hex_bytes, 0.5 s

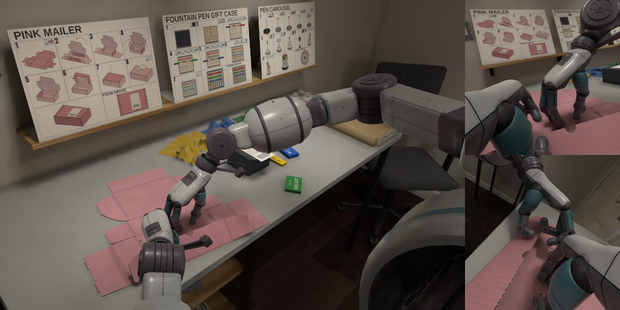R -62 740 810, 0 100 1, -81 1 -59, 25, tips 21 36 153, 29 80 154, 6 82 154. L -96 720 723, 16 84 52, 57 35 -74, 16, tips 24 -33 130, 25 -84 135, 9 -54 93. Base. Camera 763, 5 52 85, 100 -10 0

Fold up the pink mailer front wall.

800800800800800800C3D8008008008008008008008008007E77CE81F7F380C821DE3800800800800800800800800800800800800
